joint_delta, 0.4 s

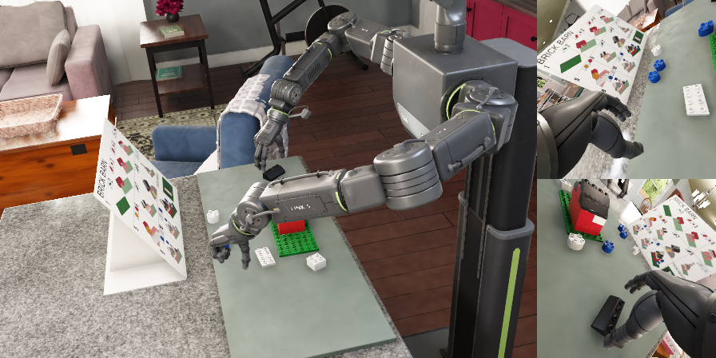R joints 102 86 -125 122 75 -33 6, 426 -306 61, 0 0 -100, 82 57 0, 77, tips 12 -5 104, 20 84 105, 6 84 105, -8 34 55, -18 33 50. L joints 97 41 -116 83 106 -33 -11, 609 161 92, 0 0 -100, -70 72 0, 44, tips 13 -11 105, 20 -67 105, 5 -68 105, -8 -34 55, -18 -33 50. Torso joints 810. Base. Camera 670 1156 853, -13 -86 -50, -97 21 -9

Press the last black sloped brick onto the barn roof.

R454472482475445559538498t500502500i500498500m500498500r500501500l501500500 L500500500501500500500501t500500500i500500500m500499500r500500500l500500500 B500500500
